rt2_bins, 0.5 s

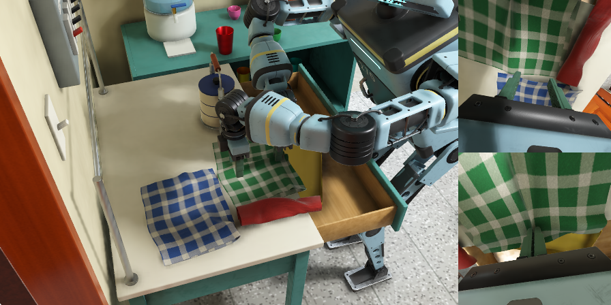R 436 38 148, 0 0 -100, 0 -100 0, 2. L 592 113 228, -1 2 -100, 1 100 2, 56. Base. Camera 841 985 1145, -18 -70 -69, -96 28 -3

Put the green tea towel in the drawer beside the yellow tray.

0 125 128 133 128 128 128 247 131 85 102 127 127 130 126 128 128 128
